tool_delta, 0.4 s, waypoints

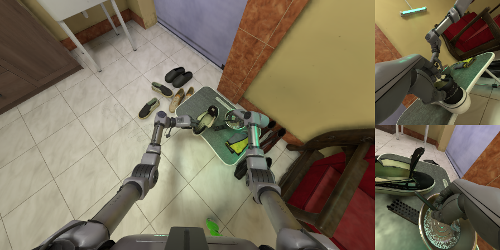R 308 815 355, -22 97 -6, -28 0 96, 7, tips 15 35 124, 21 57 125, 5 57 125, -11 40 62, -27 38 56. L 40 783 291, 61 79 6, -79 61 -8, 34, tips 15 -22 124, 23 -71 125, 5 -71 125, -11 -40 66, -27 -38 60. Base. Camera 1143, 0 93 36, 100 0 0

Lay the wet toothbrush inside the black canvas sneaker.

R512500450500500500493t501510497i499494498m500494498r500500497l500501498 L500500500500500500499t500500500i500500500m500500500r500500501l500500501
